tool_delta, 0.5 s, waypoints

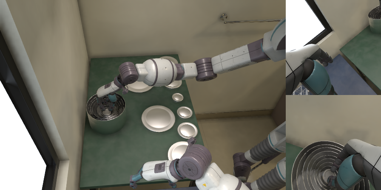R -189 1048 900, -2 99 -13, -100 -1 10, 3, tips 22 40 153, 24 73 155, 9 54 93. L 46 928 428, -1 100 1, 100 1 -10, 119, tips 21 14 152, 30 -130 154, 5 -130 155. Base. Camera 1141, 0 72 69, 100 0 0

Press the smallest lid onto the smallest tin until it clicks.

R499500512500500500499t499501501i499501501m499500500 L500500500t500500500i500500500m500500500
